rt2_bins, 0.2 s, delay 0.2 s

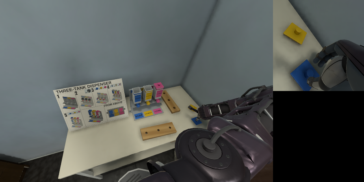R 138 -617 47, 0 -1 -100, -2 -100 1, 29, tips 12 19 104, 20 60 106, 6 61 106, -8 34 55, -18 33 50. Base. Head -36 45. Camera 115 -52 680, 57 -41 -71, -59 -81 0

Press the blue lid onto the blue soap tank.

0 128 128 122 128 128 128 163 128 128 128 128 128 128 128 128 128 128 128 128 128 128 128 128 128 128 128 128
